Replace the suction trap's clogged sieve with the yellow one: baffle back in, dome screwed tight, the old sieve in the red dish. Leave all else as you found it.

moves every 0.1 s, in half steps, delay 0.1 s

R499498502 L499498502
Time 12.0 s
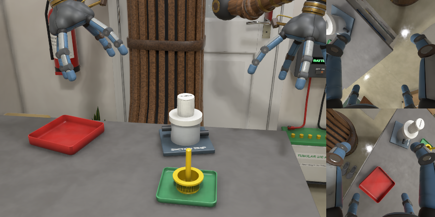C524 R451561483540591489465504406195t500390679i609500679m500609679r391500679e413528590 L592572470474595483515521596195t500610679i610500679m500390679r390500679e563533571

R498498503 L497498501
R494500505 L491498499 B500500503
R488500506500502500500 L486498495500502500500 B500500506
R483498508500504500500 L483498493500504500500 B500500508
R479498510500506500500 L479498488500504500500 B500500510
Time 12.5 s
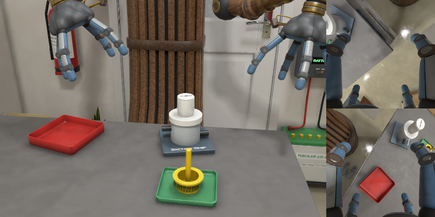C524 R451561483540591490465505406195t500390679i609500679m500609679r391500679e413528589 L592572470474595483515521597195t500610679i610500679m500390679r390500679e563533572

R475498512500506500500 L474498485498506499500 B500500512
R471498514500506500500 L468496483498506499500 B500500514
R465500515500506500500 L464498482500506500500 B500500516
R464500517500506500500 L460498480499508502500 B500500518
R463500516500508500500 L457498478499508502500 B500500520
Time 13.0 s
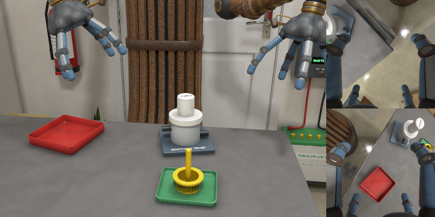C524 R451561483540591489465505407195t500390679i609500679m500609679r391500679e418530590 L592572470475595483516521596195t500610679i610500679m500390679r390500679e565532573

R460498516499508502500 L455498477500508500500 B500500521
R458498519502508501500 L454498475500508500500 B500500522
R456500518502508501500 L453498473500510500500 B500500523
R456500518500510500500 L452498472500510500500 B500500523
R455498520500510500500 L450498473499508502500 B500500523
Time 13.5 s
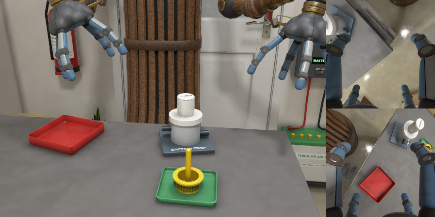C524 R451561483540591489465504406195t500390679i609500679m500609679r391500679e425532589 L592572470475595484516521597195t500610679i610500679m500390679r390500679e569532574

R455498520502508501500 L449498475497508501500 B500500523
R456500518501508503500 L452498474498510499500 B500500522
R459500518500508500500 L455498474500510500500 B500500521
R461500517500508500500 L458498476500508500500 B500500520
R464498514500508500500 L459498479499506502500 B500500520
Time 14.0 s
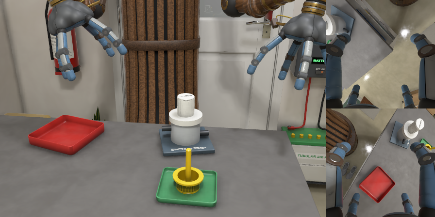C524 R451561483541591489465504406195t500390679i609500679m500609679r391500679e433533588 L592572470475595483516521596195t500610679i610500679m500390679r390500679e572531576

R467498513502508501500 L462498481499506502500 B500500518
R469498513502506501500 L468498483500506500500 B500500516
R472500512500506500500 L470498484500506500500 B500500514
R478500511 L476496486498506499500 B500500512
R482498509499504502500 L482498490 B500500509
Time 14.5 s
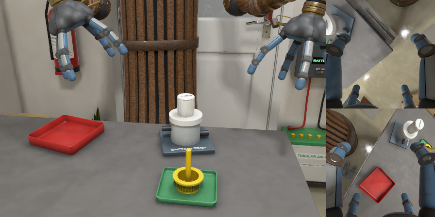C524 R451561483541591489465505406195t500390679i609500679m500609679r391500679e438534587 L592572470474595483515521597195t500610679i610500679m500390679r390500679e575530577

R485498507 L485498494500502500500 B500500506
R492500504 L489498498 B500500504
L496498499
hold
hold
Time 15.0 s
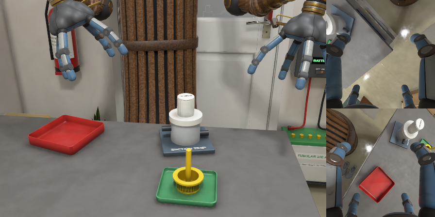C524 R451561483540591489465504406195t500390679i609500679m500609679r391500679e440534587 L592572470475595483515521597195t500610679i610500679m500390679r390500679e575530578

hold
R492502480494520501500t500505500i495500500m500495500r505500500 L467496495497522493500t500495500i495500500m500505500r505500500
R486506457488540504500t500510500i490500500m500490500r510500500 L435492489493546485500t500489500i489500500m500511500r511500500
R483510447483550503500t500511500i489500500m500489500r511500500 L414490484491558482500t500488500i488500500m500512500r512500500
R481510443480554501500t500509500i489500500m500489500r511500500 L405490483491564482500t500491500i489500500m500511500r511500500
R481510443480554498500t500507500i489500500m500489500r511500500 L402490481494568481500t500494500i489500500m500511500r511500500
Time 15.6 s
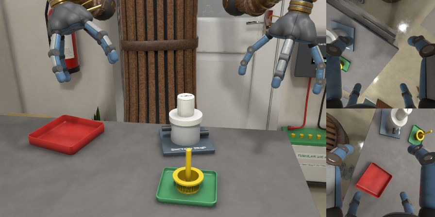C524 R448563474534590474444497417181t500400679i600500679m500600679r400500679e444534589 L580571468479597486544523587180t500600679i600500679m500400679r400500679e573530577

R482510441478552497500t500506500i489500500m500489500r511500500 L403490482495570482500t500495500i489500500m500511500r511500500
R482510441476552493500t500506500i489500500m500489500r511500500 L403490482496570485500t500495500i489500500m500511500r511500500
R482510441474552489500t500506500i489500500m500489500r511500500 L403492482496568485500t500493500i489500500m500511500r511500500
R482510441472550488500t500507500i489500500m500489500r511500500 L402490481497568486500t500492500i489500500m500511500r511500500
R482510441472550488500t500508500i489500500m500489500r511500500e539496514 L402490484499568487500t500492500i489500500m500511500r511500500
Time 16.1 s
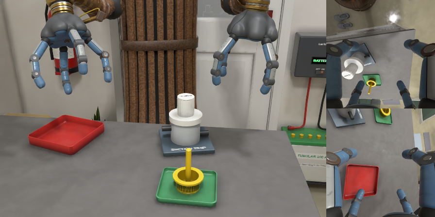C524 R443566456518581444411490456154t500410679i584500679m500584679r416500679e452534595 L554569463488599492591514539154t500590679i584500679m500416679r416500679e570527569

R483510444470548487500t500509500i489500500m500489500r511500500 L403492482499568487500t500491500i488500500m500512500r512500500
R484508445470542484500t500509500i489500500m500489500r511500500 L405492483501568488500t500491500i488500500m500512500r512500500
R487506455471534485500t500509500i488500500m500488500r512500500 L411492485502564489500t500491500i488500500m500512500r512500500
R491506467476526489500t500509500i488500500m500488500r512500500 L418492485503558492500t500491500i488500500m500512500r512500500
R494502484487516494500t500509500i488500500m500488500r512500500 L435492489503548495500t500491500i488500500m500512500r512500500
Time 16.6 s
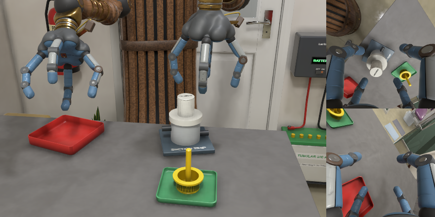C524 R437568440501563423400497496125t500423679i568500679m500568679r432500679e459533597 L528567458498600498597502475123t500576679i566500679m500433679r433500679e566521555

R498498496494506498500t500511500i488500500m500488500r512500500 L454494493502534497500t500489500i488500500m500512500r512500500
Rt500512500i487500500m500487500r513500500 L475496497500518500500t500488500i488500500m500512500r512500500
Rt500512500i494500500m500494500r506500500 Lt500488500i494500500m500506500r506500500
R502498504t500513500i494500500m500494500r506500500 Lt500487500i495500500m500505500r505500500
Rt500513500 Lt500488500
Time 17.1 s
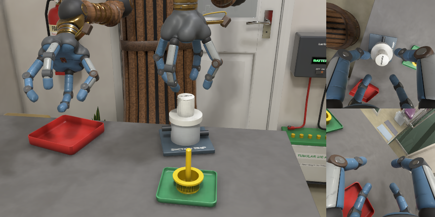C524 R436569437497559419400500503091t500440679i550500679m500550679r450500679e460533597 L516566456501600500586499449090t500560679i550500679m500450679r450500679e564517547

Rt500508498i486500496m500485496r514500496 Lt500492498i486500496m500514496r514500496
Rt500502500i499500500m500499500r501500500 Lt500498500i499500500m500501500r501500500
Rt500501500 L501498503t500498500
hold
hold
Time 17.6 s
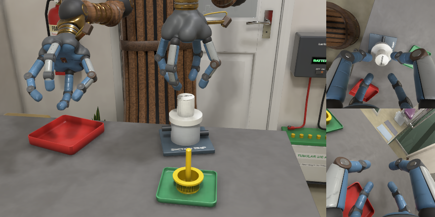C524 R436569438497558419400500503074t500451679i545500678m500544678r455500678e460533597 L517566456500600500586500450074t500549679i545500678m500455678r455500678e564517547

Ri501500500m500501500r499500500 L502498504
hold
L501498503
L500510500t500495500i495500500m500505500r505500500
L502534494
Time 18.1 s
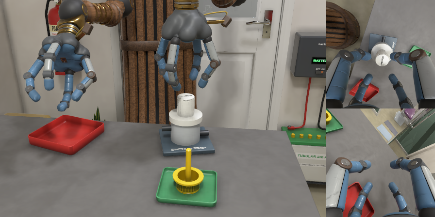C524 R436569438497558419400500503075t500452679i547500679m500547679r453500679e460533597 L517567457500600500586500450074t500547679i547500679m500453679r453500679e564517547

L503552495t500495500i495500500m500506500r505500500
L503558499t500495500i494500500m500506500r505500500
L501554503t500495500i495500500m500505500r505500500
L501542503t500495500i494500500m500506500r505500500
L501526503t500495500i494500500m500506500r506500500
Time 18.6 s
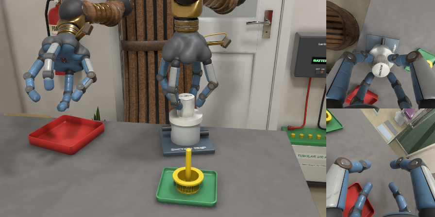C524 R436569438497558419400500503075t500452679i547500679m500547679r453500679e460533597 L517581455500600501586500450057t500538679i539500679m500461679r461500679e563518548

L501510503t500495500i494500500m500506500r505500500
Lt500495500i494500500m500506500r506500500
Lt500495500i494500500m500506500r506500500
Lt500495500i494500500m500506500r506500500
Rt500515501i512500500m500492502r508500502 Lt500500499i497500500m500503500r506500500
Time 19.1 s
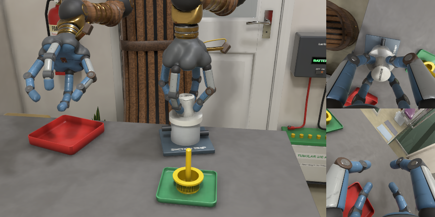C524 R436569438497558419400500503075t500452679i547500679m500547679r453500679e460533597 L517583455500600500586500450043t500531679i531500680m500469680r468500679e563518549

Rt500513503 Lt500493497i489500495m500512495r511500495
Rt500514501m500492502r518500494 Lt500480489i472500483m500529483r528500484
Rt500512498m500490500r518500493 Lt500471483i460500473m500540473r539500473
Rt500510498m500489499r518500493 Lt500477487i467500480m500533480r532500480
Rm500488498r516500492 Lt500475486i464500477m500536477r536500477
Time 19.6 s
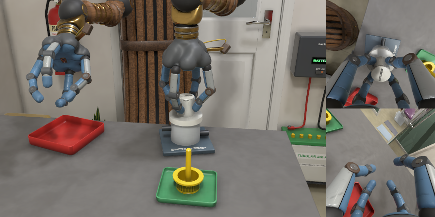C524 R436569437497558419400500503046t500471680i559500679m500537681r471500675e460533597 L517584455500600500586500450038t500529678i529500678m500472679r471500678e563518549

Rm500490498r516500491 Lt500472484i460500473m500540473r539500474
Rr516500491 Lt500469481i457500469m500543469r543500470
Rr515500490
Rr514500489 Li457500470
Rr514500488 Lt500470482
